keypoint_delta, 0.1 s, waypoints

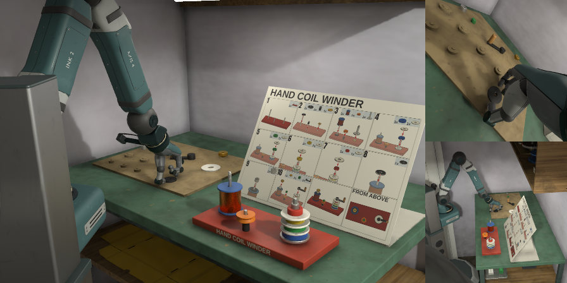R -138 490 1252, 0 100 0, 53 0 85, 29, tips 16 16 107, 16 77 107, 6 44 74. Base. Camera 495, -1 29 96, 100 4 0

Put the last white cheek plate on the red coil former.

R500501500504500506496500494t501505500i501495501m500500500
